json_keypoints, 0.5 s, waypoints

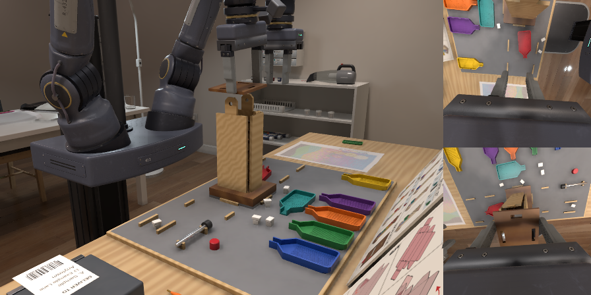R 466 -60 278, 0 11 -99, -10 -99 -11, 83. L 457 120 271, 0 -1 -100, -100 3 0, 34. Base. Camera 853 -721 354, -54 80 -28, 83 56 -1
{"right": {"points": [466.4, -73.6, 397.2, 471.7, -9.6, 283.5, 461.2, -111.0, 272.3]}, "left": {"points": [457.4, 120.4, 390.9, 430.3, 120.7, 271.0, 484.1, 119.0, 270.9]}, "base": [0.0, 0.0, 0.000]}

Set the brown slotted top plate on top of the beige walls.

{"right": {"points": [469.7, -59.6, 387.4, 471.0, 0.5, 273.6, 468.5, -91.9, 262.8]}, "left": {"points": [457.6, 120.1, 391.0, 430.5, 120.4, 271.0, 484.4, 118.6, 270.9]}}
